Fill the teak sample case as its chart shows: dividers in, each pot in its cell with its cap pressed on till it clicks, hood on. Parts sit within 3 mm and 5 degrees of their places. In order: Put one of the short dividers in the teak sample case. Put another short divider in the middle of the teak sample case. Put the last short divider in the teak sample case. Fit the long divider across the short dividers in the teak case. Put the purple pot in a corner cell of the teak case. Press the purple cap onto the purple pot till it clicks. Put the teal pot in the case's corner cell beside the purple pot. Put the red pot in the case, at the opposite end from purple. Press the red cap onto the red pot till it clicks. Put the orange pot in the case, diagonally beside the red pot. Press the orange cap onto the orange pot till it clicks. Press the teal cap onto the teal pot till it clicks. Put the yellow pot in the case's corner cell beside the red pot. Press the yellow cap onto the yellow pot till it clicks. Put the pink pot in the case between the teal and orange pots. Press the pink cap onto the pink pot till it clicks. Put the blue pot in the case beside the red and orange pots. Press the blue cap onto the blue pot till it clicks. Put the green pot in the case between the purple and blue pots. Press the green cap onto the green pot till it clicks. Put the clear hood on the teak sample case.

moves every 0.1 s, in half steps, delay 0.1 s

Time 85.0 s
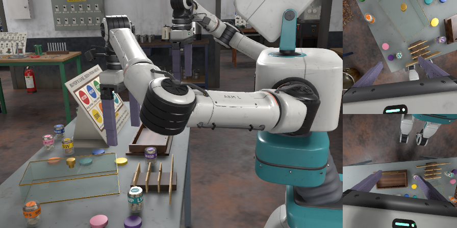C518 R509562549500600500468500405128e555528598 L467577457500600500531500595128e496539395

hold
R500496500 L500496500
R500484500e500484500 L500484500e500484500
R500468500e500466500 L500466500e500466500
R500454500e500456500 L500454500e500456500
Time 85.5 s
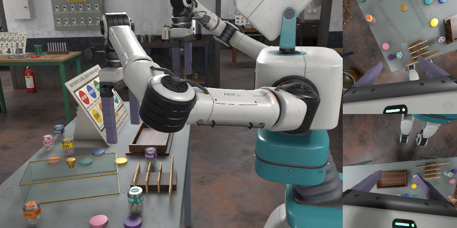C518 R509559549500600500468500405128e555526597 L467574457500600500531500595128e496538395

R500446500e500452497 L500446500e500452503
R500452500e500456497 L500452500e500456503
R500464500e500464500 L500464500e500464500
R500464500e500464500 L500466500e500464500
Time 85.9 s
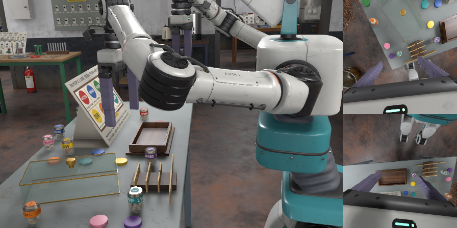C518 R509548549500600500468500405128e555516597 L467564457500600500532500595128e496528395

R500464500e500462500 L500464500e500464500
R500464500e500464500 L500464500e500464500
R500466500e499466501 L500466500e500464500
R500468500e500464503 L500468500e500464497
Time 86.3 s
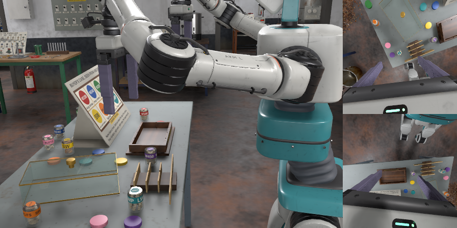C518 R509541549500600500468500405128e555508597 L467556457500600500531500595128e496520395

R500478500e502472504 L500478500e501472496
hold
hold
hold
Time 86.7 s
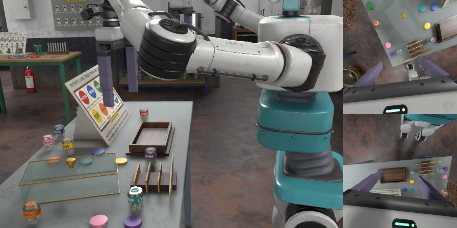C518 R509537549500600500468500405128e555503598 L467552457500600500531500595128e496514395

hold
hold
B500500502
B500500510
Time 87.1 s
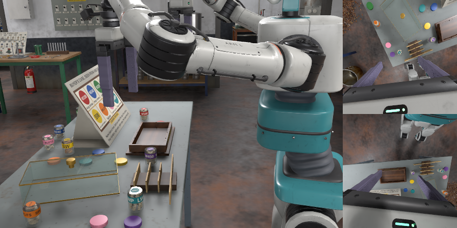C518 R509537549500600500468500405128e555503598 L467552457500600500531500595128e496515395

B500500523
R500500497 L500500497 B500500537
B500500549
L500500497 B500500559
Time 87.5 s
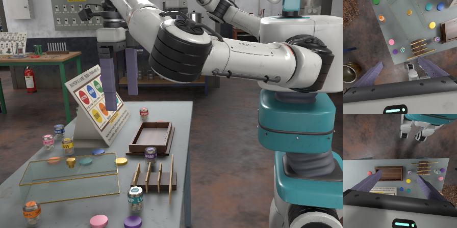C518 R504537541500600500476500403128e548503595 L469552446500600500523500597128e502515388

R499500499 L501500499 B500500566
L501500499 B500500571
B500500573
B500500573
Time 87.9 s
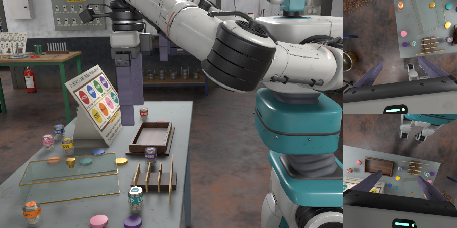C518 R493537521500600500497500400128e527503583 L479552421500600500503500600128e522515372

B500500570
B500500565
B500500556
B500500546
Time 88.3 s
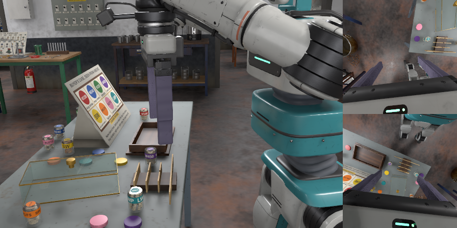C518 R488537501500600500515500401128e506503566 L493552400500600500485500599128e547515358

B500500534
L499500501 B500500521
R500500503
L497500503
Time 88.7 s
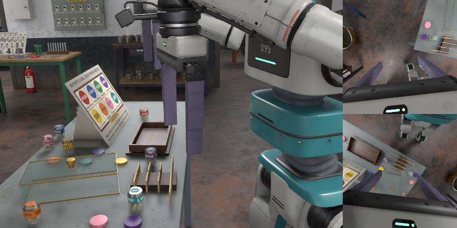C518 R486537489500600500526500403128e498503555 L502552389500600500474500596128e561515354

R500500503
hold
hold
R499510499500508500460 L511500488500496503500e521494489
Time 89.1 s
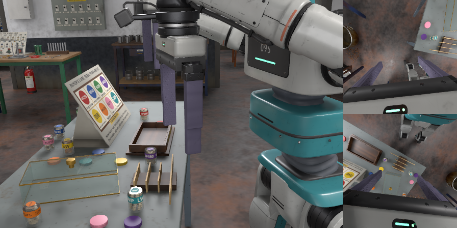C518 R486537490500600500526500403128e498503556 L502552390500600500474500597128e561515354

R494524500500516500460e505498510 L523500475497490506500e544486478
R493536499500524500460e508494515 L541502459496482510500e572484469
R491542498500532500500e508492515 L554502444496474513500e590498464
R490548499500536500460e508494515 L562502432495470514500
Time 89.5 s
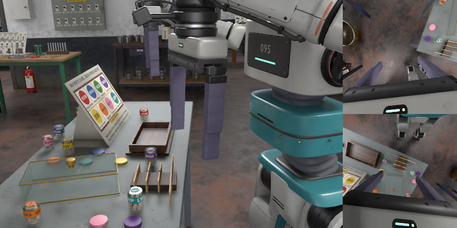C518 R485542489500600500515500401118e499503558 L506553385496600498467500594128e570512350

R489550498500536500460e502504513 L568504426492470514500
R487550499499536501460e498514509 L572502425491468516500
R489550498499536501465e496516507 L571502426489468515500
R490550499500536500500 L564502431489472512500
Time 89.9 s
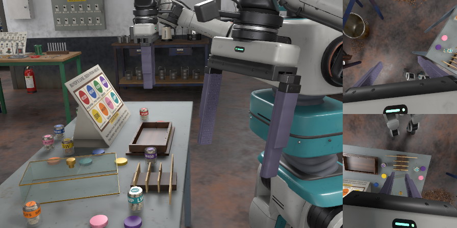C518 R483553489500600500488500401037e499503560 L521553369484598491446499584128e592517343

R489550498500536500500 L556502440492476509500
R489552498500536500500 L541502456493482505500
R487550499500536500500 L526500472494488503500
R489550500500536500500 L512500487496494502500
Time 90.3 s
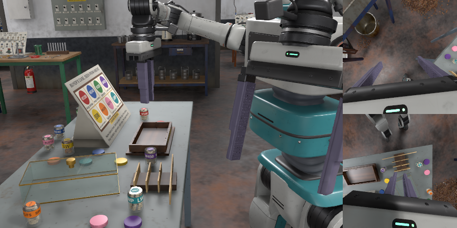C518 R480565488500600500458500409022e498507561 L534554356479596480431500572128e608523343

R490550499499536501500 L504500496
R489550498499534501500
R489548498500534500500
R489550498500536500500
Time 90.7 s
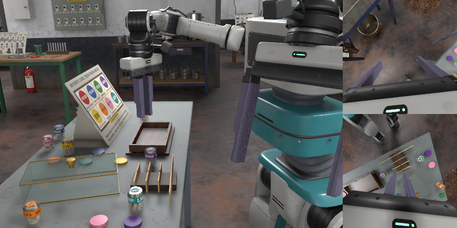C518 R478575488500600500438500422022e497512561 L535554354479595479429500571128e610524343

R489550498500536500500
R487550499499536501500
R490550499499536501500
R490550499500536500500
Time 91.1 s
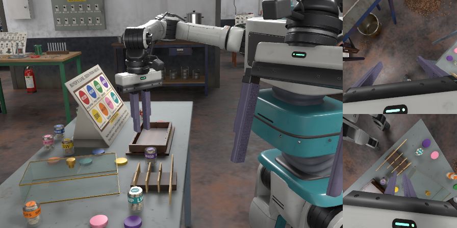C518 R475586488500600500419500442022e495516560 L535554354479595479429500571128e610524343

R489550498500536500500
R489550498500536500500
R489552498499534501500
R489552498499534501500
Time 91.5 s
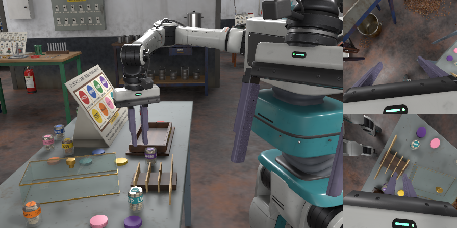C518 R473598488500600501405500470022e494521559 L535554354479595479429500571128e610524343

R490552499500536500500
R490554499500534500500
R489552498499530501500
R493544499500522500500
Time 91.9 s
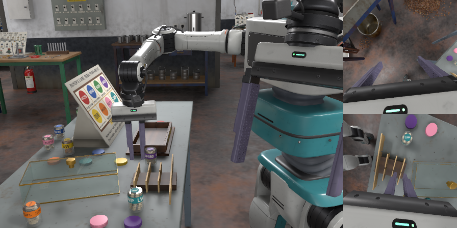C518 R470610487500600500400500495022e493527557 L535554354479595479429500571128e610524343

R496532499500514500500
R499518499
hold
hold
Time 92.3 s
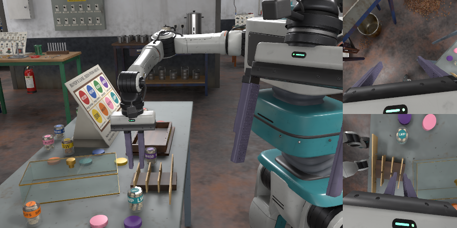C518 R470616487501600500400501504022e493531556 L535554354479595479429500571128e610524343

hold
R499514501
R497530503
R497536503
R499532501
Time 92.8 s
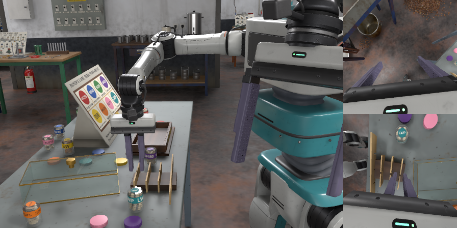C518 R469618487500600500400500504022e493532556 L535554354479595479429500571128e610524343

R500520500
R500506500
hold
R501500501500500500478
hold
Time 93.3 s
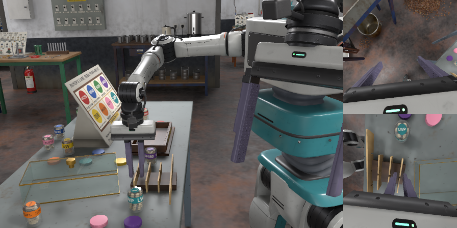C518 R469624488500600500400500504022e493534555 L535554354479595479429500571128e610524343

hold
hold
hold
hold
hold
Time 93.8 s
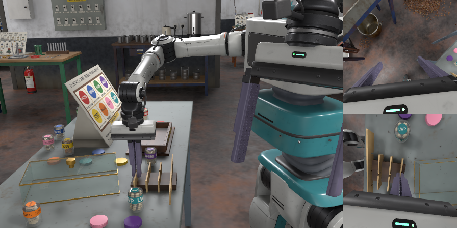C518 R469624488500600500400500504003e493534555 L535554354479595479429500571128e610524343

hold
R500478500
R500454500
R500430508500494500500
R502418521500486500500
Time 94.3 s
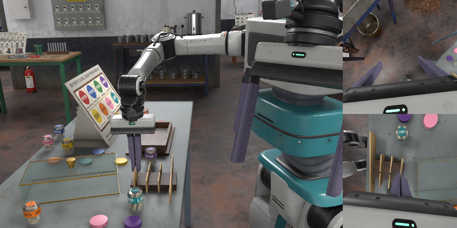C518 R469619488500600500400500504003e493532556 L535554354479595479429500571128e610524343

R504428539500476500500
R507448555501468499500
R505470559501464499500e524478554
R505484559501462499500
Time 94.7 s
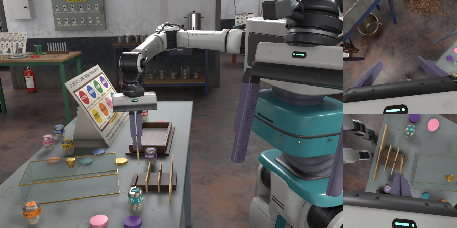C518 R470604496499600500401499487003e496525565 L535554354479595479430500571128e610524343

R504492561500462500500
R505496562500462500500
R505500562501464499500
R505500559503464500500
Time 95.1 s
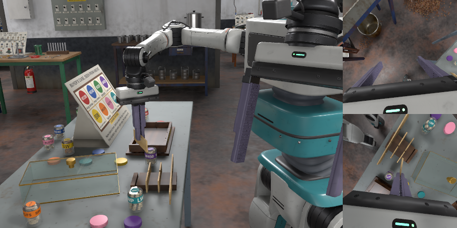C518 R471602511500600499410499456003e503524577 L535554355479595479430500571128e610524343

R505500559501462501500
R507500561500462500500
R505500562501464499500
R504500561501464499500
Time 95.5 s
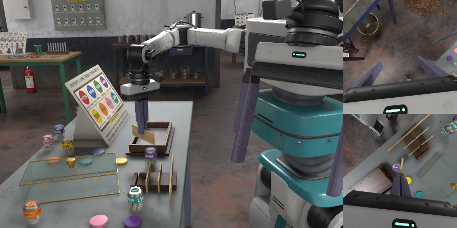C518 R472602522499600500424499435003e510525587 L535554354479595479430500571128e610524343

R505500559500462500500
R505500559500462500500
R504502561501462499500
R504502561503462500500
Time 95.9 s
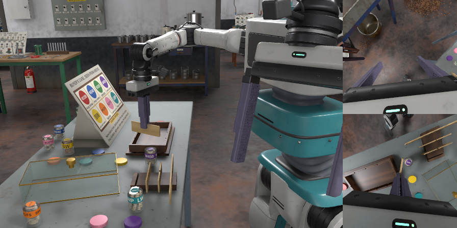C518 R474602537500600499448499415003e519526596 L535554354479595479429500571128e610524343

R505506559501464501500
R507510558500464500500
R505516554501466499500
R502520548501470499500
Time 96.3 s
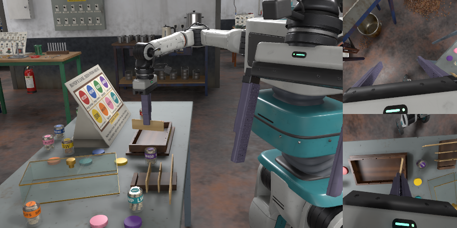C518 R475603548500600500470500405003e527528602 L535554354479595479429500571128e610524343

R503528538500478500500
R503534527501484501500
R502536515501490501500
R500532508
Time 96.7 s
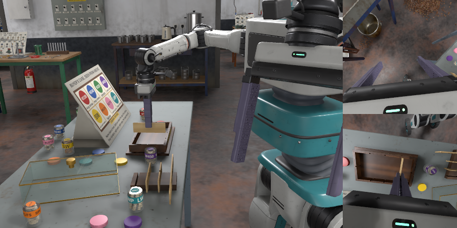C518 R475609557500600500488500401003e532529605 L535554354479595479429500571128e610524343

R500518503500498500500
R500506500
hold
hold
R499506501
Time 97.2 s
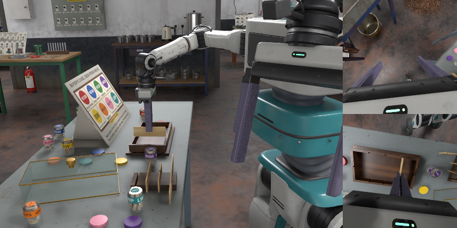C518 R476613558500600500490500400003e532530605 L535554354479595479429500571128e610524343

R500510503
R500512503
R499508501
R499506501
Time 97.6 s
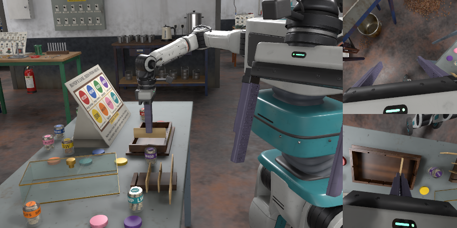C518 R475615558500600500490500400003e532530605 L535554354479595479429500571128e610524343

R500504503
hold
R502504504
R500506506500500500500
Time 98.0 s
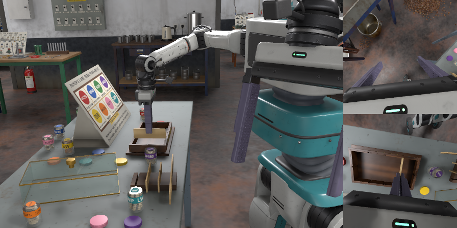C518 R475615559500600500490500400003e532530605 L535554354479595479429500571128e610524343

R500506506
R502508504
R500508500
hold
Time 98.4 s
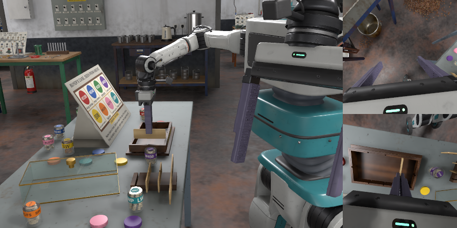C518 R475616559500600500490499400003e532531605 L535554354479595479429500571128e610524343

hold
hold
R500510500
R500520500
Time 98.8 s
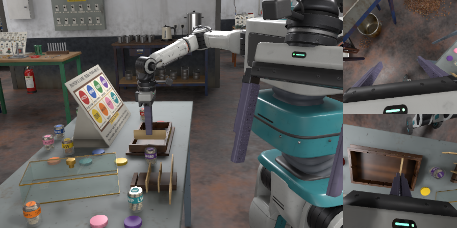C518 R475617559500600500490500400003e532531605 L535554354479595479429500571128e610524343

R500524500e491498498
R500522500e494496497
R500514500
R500510500500500500514
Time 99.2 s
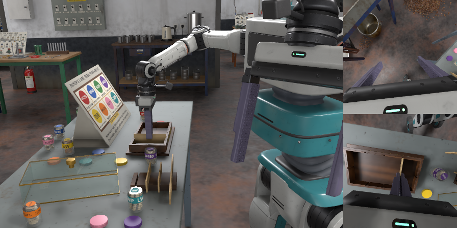C518 R475621559500600500490500400003e531531604 L535554354479595479430500571128e610524343

R500506500500500500513
hold
hold
hold
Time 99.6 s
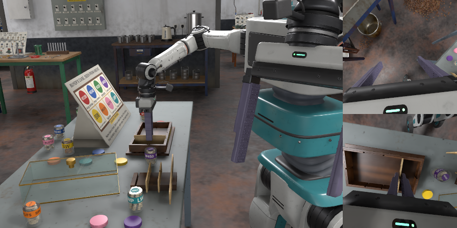C518 R475622559500600500490500400011e530531604 L535554354479595479429500571128e610524343

hold
hold
hold
R500478500
R500458497500502500500
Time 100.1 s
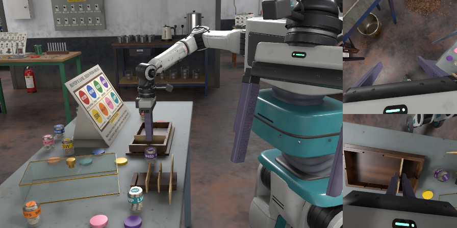C518 R475623559500600500490500400016e530531604 L535554354479595479429500571128e610524343

R501448482500512500500
R501450463500522500506
R501464449500530500500
R503478443500534500500
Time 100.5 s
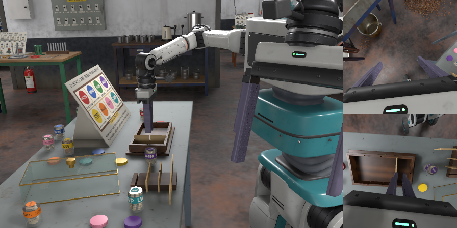C518 R475612554499600500479500402018e530529604 L535554354479595479429500571128e610524343

R503490440500536500500
R502496439499536499500
R502498439499536499500e462492470
R503498440500538500500e462492470
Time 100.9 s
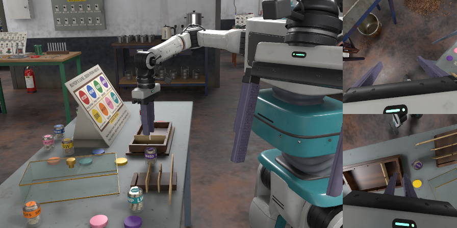C518 R476610540500600500453500412022e523529599 L535554354479595479429500571128e610524343

R503500440500538500500e462494468
R502502439500536500500
R502500439499536501500
R503500440499538501500
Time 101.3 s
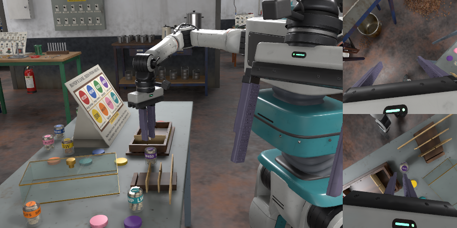C518 R477610527500600501431500428022e514527592 L535554354479595479429500571128e610524343

R503500440499538499500
R502500439499536499500
R502500439500536500500
R503500440499536501500
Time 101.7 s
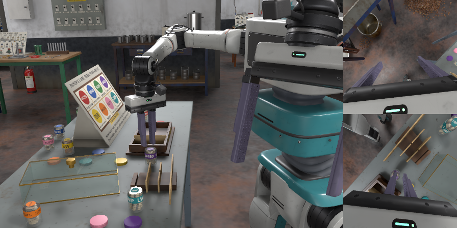C518 R477610516500600500415500447022e506528583 L535554354479595479429500571128e610524343

R503500440499536501500e473494456
R502502439500536500500
R502502439500538500500
R503506440499536501500
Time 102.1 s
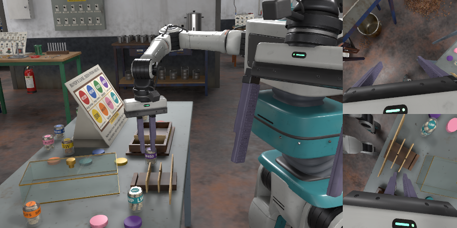C518 R478610501500600501403500476022e499527572 L535554354479595479429500571128e610525343

R502514445499534501500
R501522449499532499500
R501526463499522499500
R502528480499512501500
